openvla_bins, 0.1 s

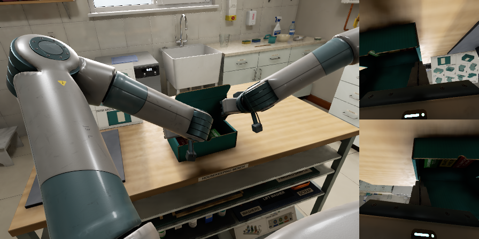R 181 -25 833, -18 15 97, -98 9 -19, 2. L -19 34 779, -24 7 97, -95 19 -25, 2. Base. Camera 539, -5 -86 -51

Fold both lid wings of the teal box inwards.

128 130 128 133 127 130 1 129 130 128 133 128 129 1 128 128 128
